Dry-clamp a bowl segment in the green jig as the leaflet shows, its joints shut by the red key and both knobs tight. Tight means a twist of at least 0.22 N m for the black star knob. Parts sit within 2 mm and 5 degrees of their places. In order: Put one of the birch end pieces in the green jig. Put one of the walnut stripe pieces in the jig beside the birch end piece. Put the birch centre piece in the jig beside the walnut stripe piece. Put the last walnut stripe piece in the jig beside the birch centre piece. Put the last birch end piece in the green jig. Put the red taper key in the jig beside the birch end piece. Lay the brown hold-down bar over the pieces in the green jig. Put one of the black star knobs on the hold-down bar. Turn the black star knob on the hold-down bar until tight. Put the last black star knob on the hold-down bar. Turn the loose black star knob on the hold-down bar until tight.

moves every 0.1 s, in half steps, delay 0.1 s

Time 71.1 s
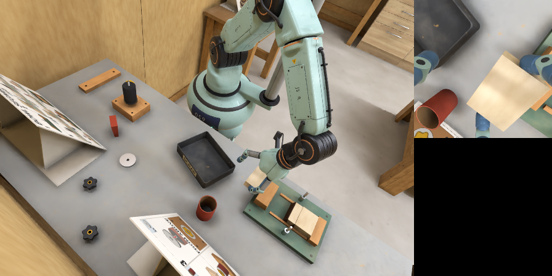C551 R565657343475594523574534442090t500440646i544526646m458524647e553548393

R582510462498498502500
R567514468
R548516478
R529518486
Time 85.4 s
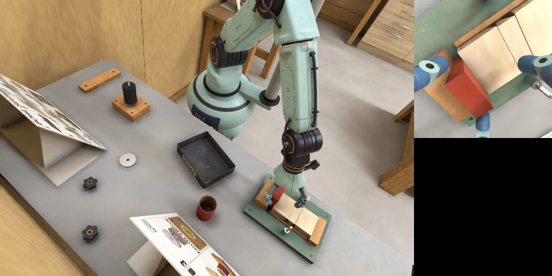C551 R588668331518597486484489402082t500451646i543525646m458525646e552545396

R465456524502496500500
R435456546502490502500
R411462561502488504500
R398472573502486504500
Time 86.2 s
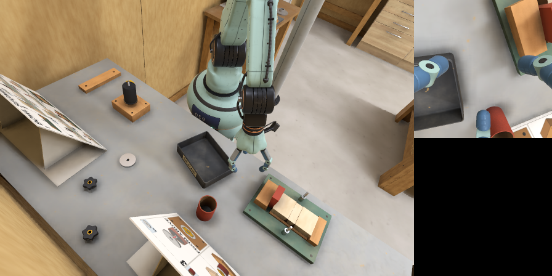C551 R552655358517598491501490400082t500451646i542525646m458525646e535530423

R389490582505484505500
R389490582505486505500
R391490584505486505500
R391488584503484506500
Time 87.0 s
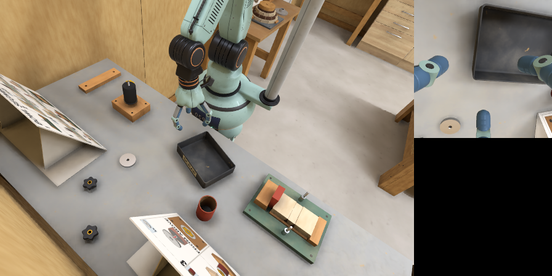C551 R507649392514599496522493403082t500451646i542525646m458525646e534526443

R391488584503484508500
R389486584501486508500
R389488586501486508500
R389492586501484508500
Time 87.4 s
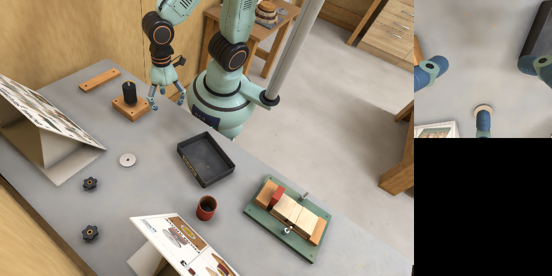C551 R484646410511599496533493406082t500451646i542525646m458525646e535526443

R391496586501482508500
R391500586501482508500
R391506586501482508500
R391512586501480508500
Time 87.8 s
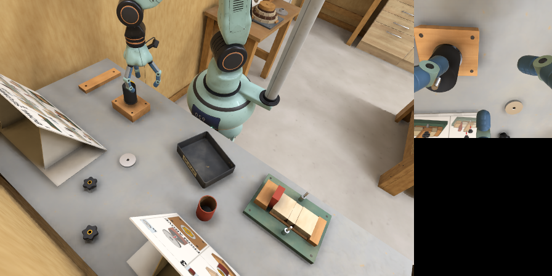C551 R461645428508600496546493411082t500451646i542525646m458525646e524528440

R391520586503478508500
R395530585503478508500
R397540585503476508500
R399546585503474508500
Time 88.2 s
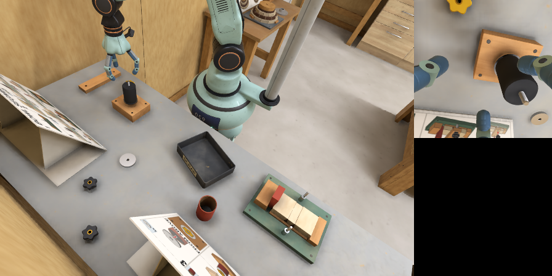C551 R438650446504600496560495420082t500451646i542525646m458525646e506533442

R407550580505476505500
R418554572504478503500
R431554561504480503500
R445550547504482503500
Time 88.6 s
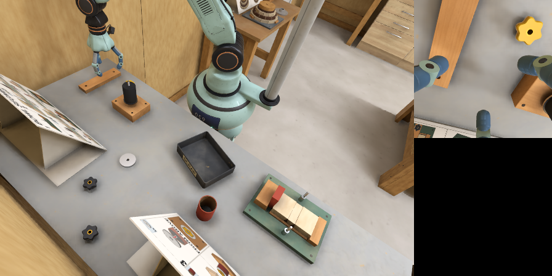C551 R418662464502600499574497433082t500451646i542525646m458525646e482545451

R460544535502488504500
R472536521502492504500
R485526512
hold
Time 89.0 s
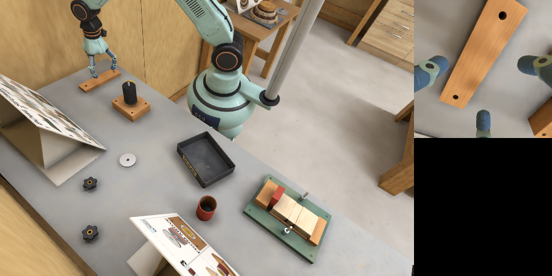C551 R412670469501600500579499438082t500451646i542525646m458525646e476551453

hold
R500500500
hold
R500510500
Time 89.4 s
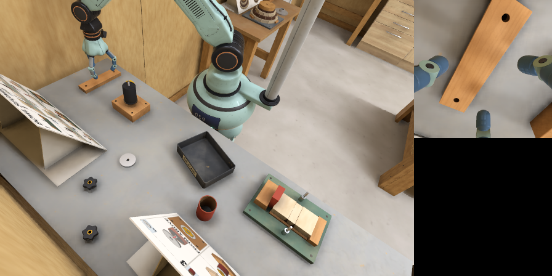C551 R411670469501600500579500438082t500451646i542525646m458525646e475552454

R500526498500498500500
R502540496
R502546496500500502500
R500542496
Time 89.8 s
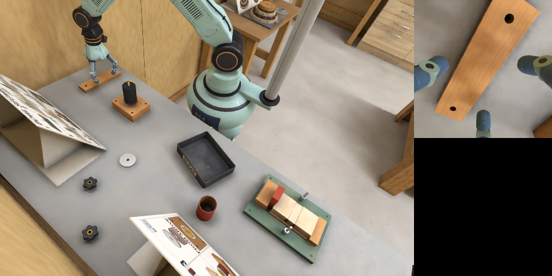C551 R412677469501600500579500439082t500451646i542525646m458525646e473554454

R500534498
R500522498
hold
hold
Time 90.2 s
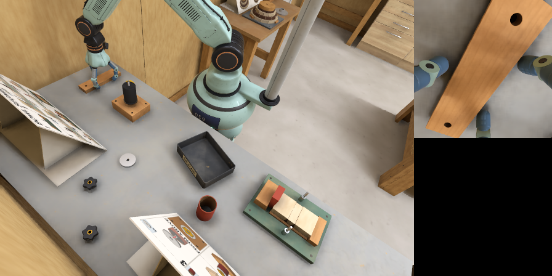C551 R412683468500600500579500439082t500451646i542525646m458525646e470558454

hold
R500500502t500509500i490494500m510494500
hold
R500500500
Rm504497500
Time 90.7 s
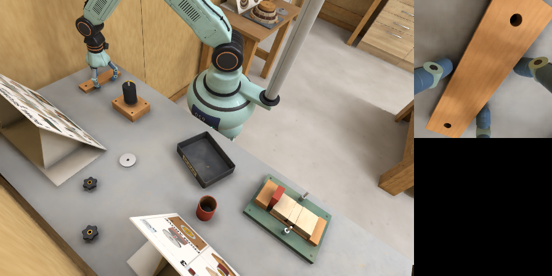C551 R412683468500600500579500439068t500458646i536521647m464521647e470558454

Rt500504501i496497500m504496500
Rt500506501i495496500m504495500
Rt500508501m504494500
Rt500509499i495495499m504494499
Rt500510497i496495498m504493498
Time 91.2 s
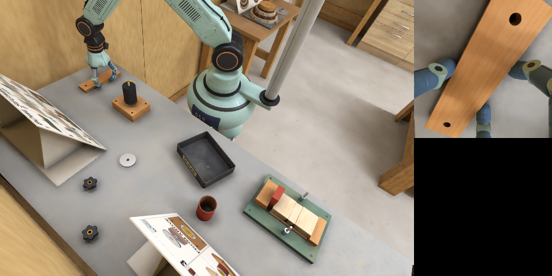C551 R412683468500600501579501439060t500460648i531519647m468520647e470557454

Rt500510496i497494498
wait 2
R504476498
R511450491498502498500
R530424478498504498500
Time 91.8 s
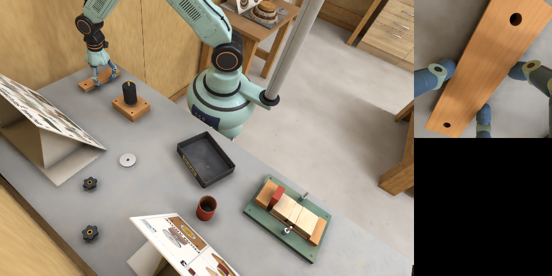C551 R412680468500600500579500439060t500460646i531519646m468519647e471556454

R546408464498506498500
R561402452498508496500
R574406445497510494500
R581412438497510494500
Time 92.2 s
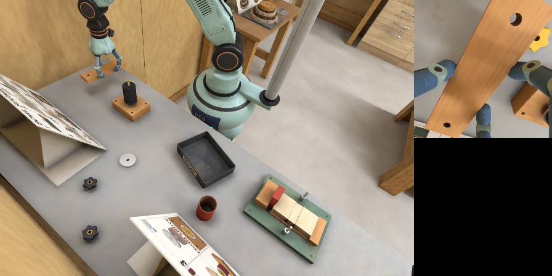C551 R423660460501600499576498435060t500460646i531519646m468519647e485544449

R587422433497510494500
R592432429497510494500
R596440426499508494500
R602452423499506494500
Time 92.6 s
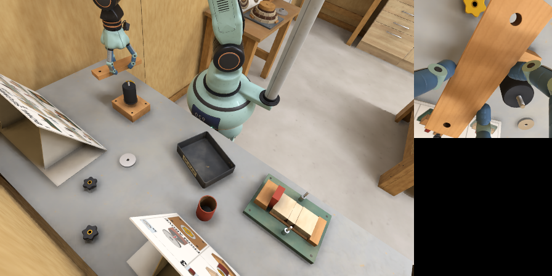C551 R445643443504600498570496429060t500460646i531519646m468519647e513530442

R605464421500504496500
R607476419500502496500
R607488419500502496500
R609498416500500496500
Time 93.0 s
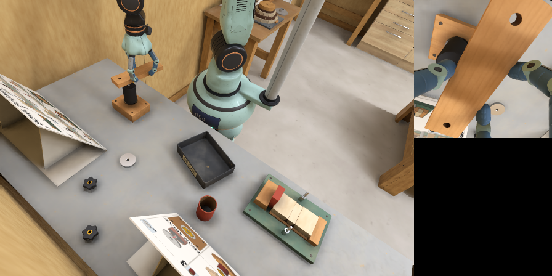C551 R468637425505600498568496427060t500460646i531519646m468519647e535526443

R609504416
R607510419502498496500
R609514416
R607516417500498498500
